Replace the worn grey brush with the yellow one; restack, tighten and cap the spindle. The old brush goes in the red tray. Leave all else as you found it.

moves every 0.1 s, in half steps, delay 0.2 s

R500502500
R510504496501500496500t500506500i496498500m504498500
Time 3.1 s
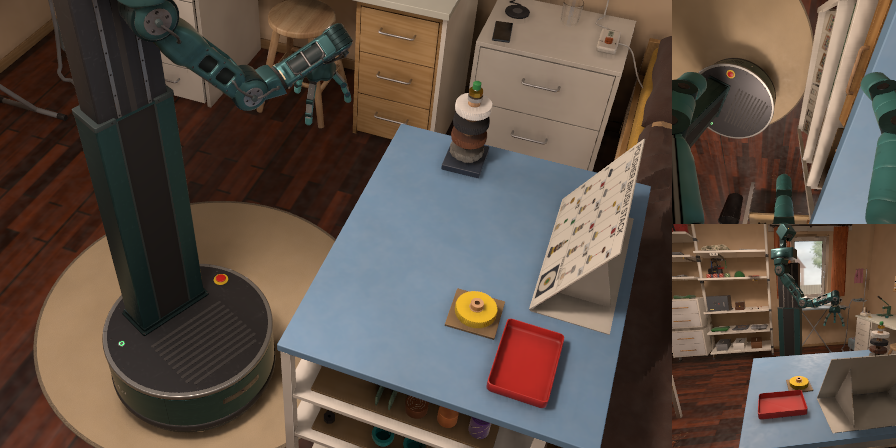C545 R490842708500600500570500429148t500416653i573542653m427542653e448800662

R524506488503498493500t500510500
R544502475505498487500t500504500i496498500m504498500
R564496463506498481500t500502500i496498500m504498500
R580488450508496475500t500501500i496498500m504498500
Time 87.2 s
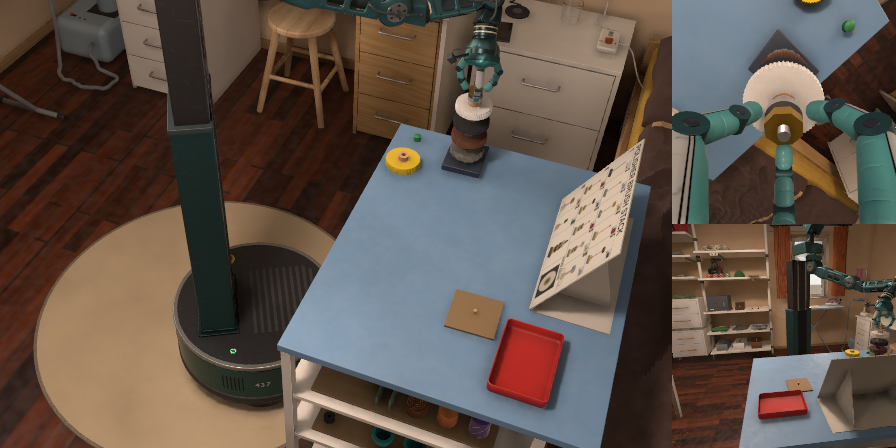C545 R597825702500600500514500599048t500468652i528516652m472516652e536763701

R500504500
hold
hold
Rt500501500i498499500m501499500
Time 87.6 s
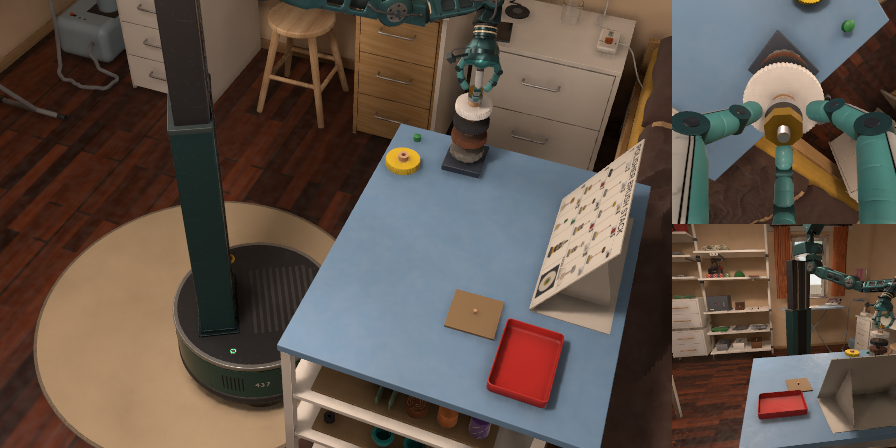C545 R597825702500600500514500599048t500468652i528516652m472516652e536763701

R502502500500498500500t500507500i493496500m506496500
Rt500510500i490494500m509495500
R502502502500492500500t500510500i490494500m509495500
R502502502500466500500t500501500i496498499m503498499
R502504500500440500500t500505497i491495495m507496496
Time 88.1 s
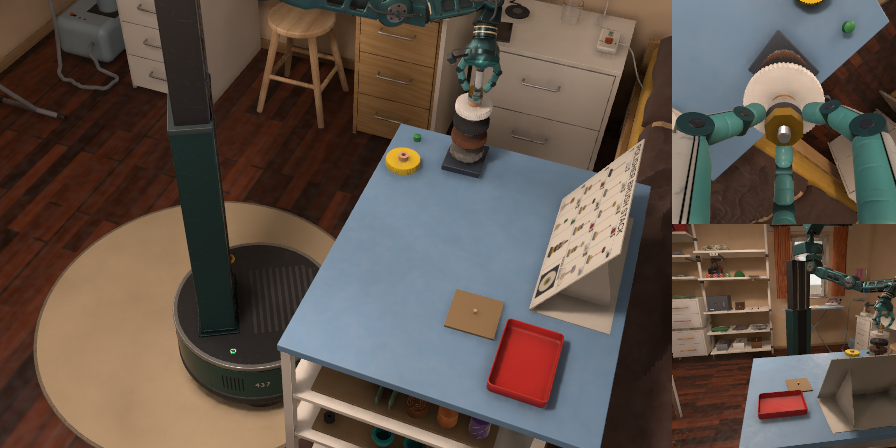C545 R597825702500600500513500599034t500475652i522513653m478513652e536764701

R502504500500424500500t500511494i484491491m513492492
R502504500500408500500t500514493i482489489m516490491
R502502500500396498500t500511496i486492493m512493494
R502500500500390498500t500512495i484490492m514492493
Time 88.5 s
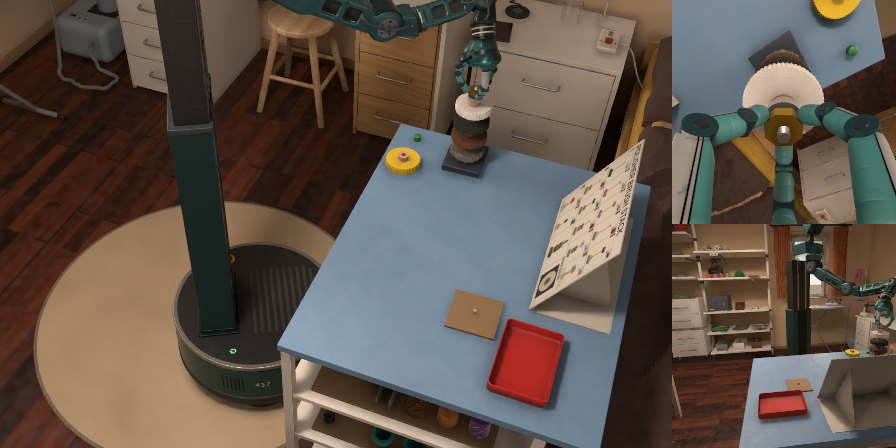C545 R597825702499600500475499597032t500475652i521512652m480512651e530775699

R502500500500390498500t500514494i482489490m516490492
R502502502500390498500t500516493i480488489m518489490
R502500500500400498500m518489490
R502500500500442498500t500515493m518489490
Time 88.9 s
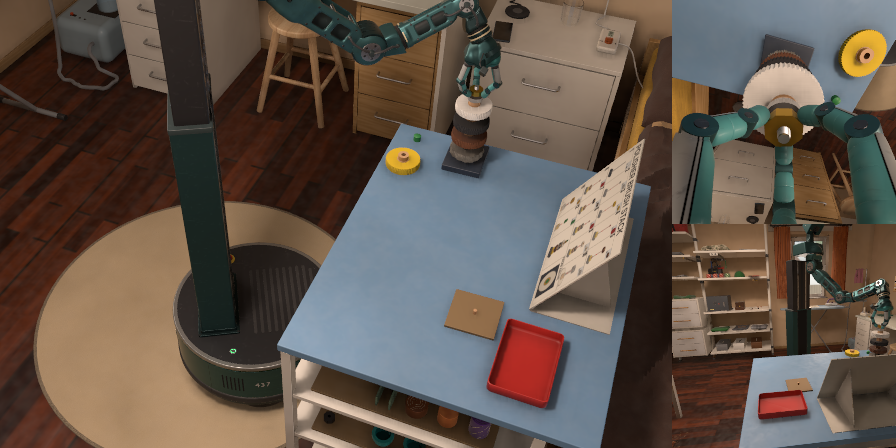C545 R597825702500600500408500540031t500476651i520512652m480512651e519790692

R502500502500480500500i480488489m518489490
hold
hold
R500502500500500500500
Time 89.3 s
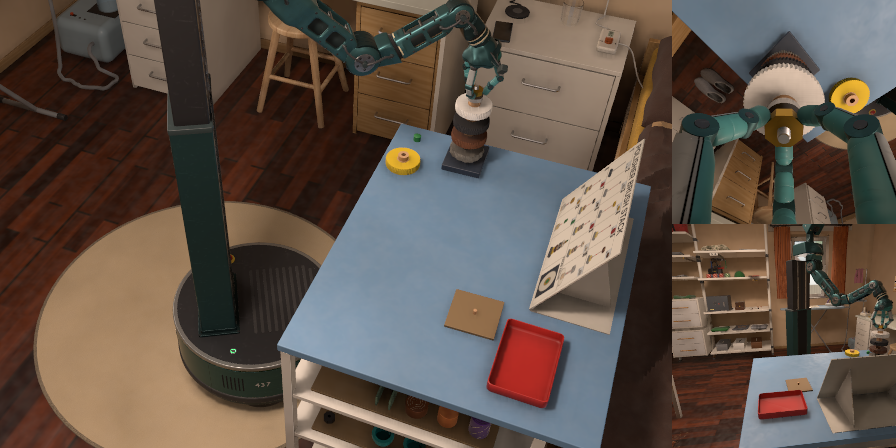C545 R597825702500600499400500503030t500476651i520512652m480512651e518792690

hold
hold
hold
R502502502500502500500t500512495i484490492m515491493
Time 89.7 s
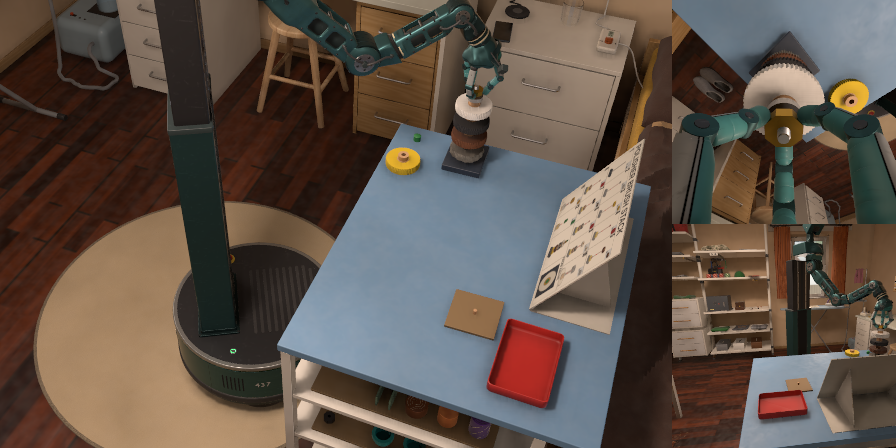C545 R597825702500600500400500503030t500476651i520512652m480512651e518792690

R502500502502512500500t500505498i494496497m506496497
R500500502502548500500t500499500i501500500m499500500
R500502502500588502500t500499500
R500502502500608502500t500498500i501501500m499501500
R500502502498612500500t500498500i501501500m498501500
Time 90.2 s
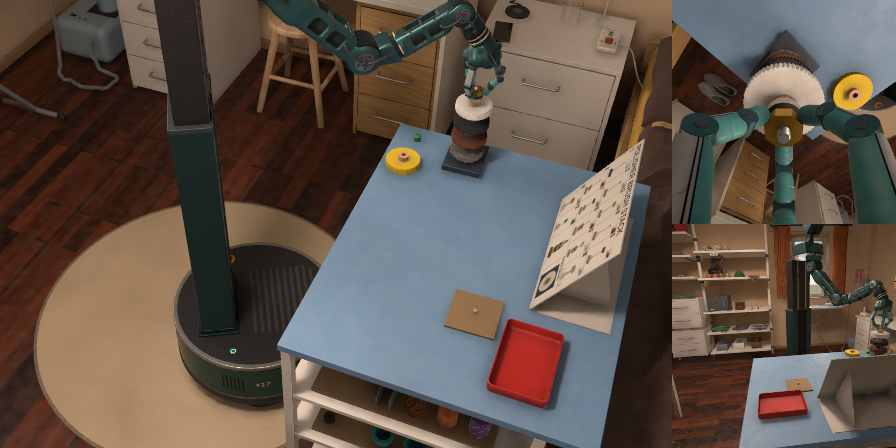C545 R597825702500600501404500527033t500475651i522513652m479512651e520790693

R500502500498614500500t500496500i503502500m496502500
R500502500498610500500
R500502498498596502500i502501500m498501500
R502502500500582502500t500499500i502501500m498501500
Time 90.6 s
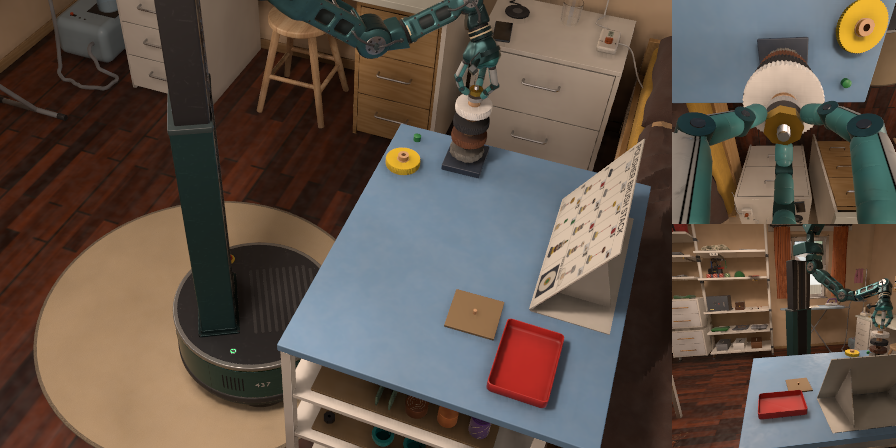C545 R597825702500600501456499590039t500472652i524514652m476514651e528778699

R502502500500570500500t500498501i502501500m498501501
R500502500498542500500i502501500
R500502498t500498501i502501500m498501501
R500502500
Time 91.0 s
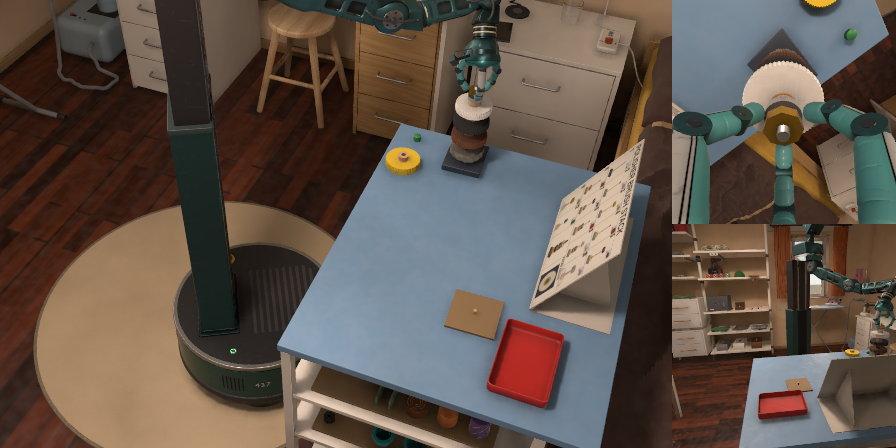C545 R597825702500600500512500599044t500470652i526515652m474515652e536763701

hold
Rt500503500i498499500m502499500
Rt500509500i493496500m507496500
Rt500512500i490494500m510494500
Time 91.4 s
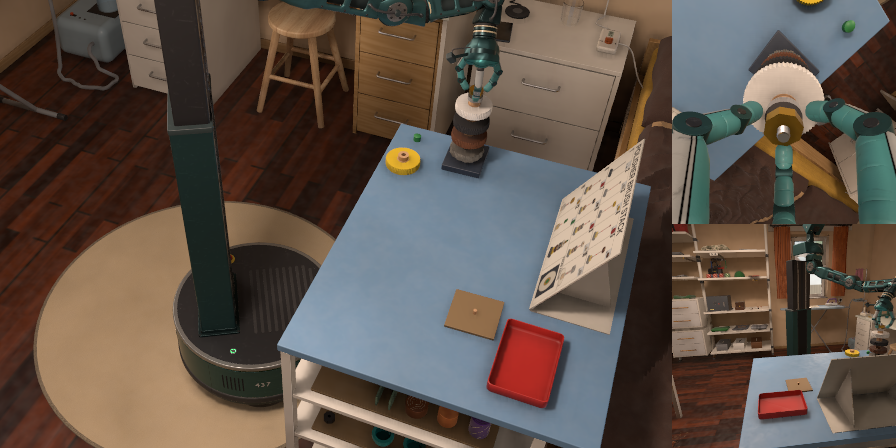C545 R597825702500600500514500599047t500469653i528516652m473516652e536762701

R502502500500498500500t500502500i498499500m502499500
R502502502500492500500t500504497i495497497m505497497
R502504502502466500500t500511494i487493493m513493493
R502504502500438500500t500518491i479488488m521488488
